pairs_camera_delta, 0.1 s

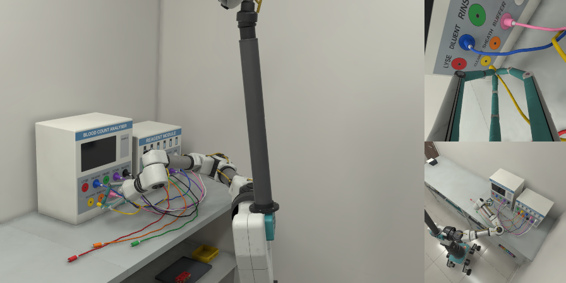R -423 246 1794, -76 41 51, 43 90 -8, 4, tips 0 -7 198, 8 5 199, -8 4 199. Base. Camera 1660, 6 -97 -23

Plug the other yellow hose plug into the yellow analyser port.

position x=-7 y=-1 z=+3 rotation rx=+0.1 ry=+0.2 rz=-0.7 grip=-4 thumb thumb_x=+0 thumb_y=+8 thumb_z=-3 index index_x=-14 index_y=-7 index_z=-6 middle middle_x=+14 middle_y=-8 middle_z=-6 | base forward=+0 left=+0 turn_left=+0.0
